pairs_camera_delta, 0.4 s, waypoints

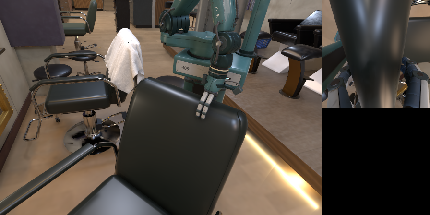R 164 4 663, -13 86 50, -57 35 -74, 94, tips 0 -54 123, 10 55 123, -10 55 123. Camera 1329, 6 -82 -56

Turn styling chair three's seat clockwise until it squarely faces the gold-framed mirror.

position x=+58 y=+50 z=-66 rotation rx=-1.0 ry=+12.3 rz=+7.4 grip=-14 thumb thumb_x=+0 thumb_y=+26 thumb_z=+1 index index_x=+0 index_y=-24 index_z=+2 middle middle_x=+0 middle_y=-24 middle_z=+2
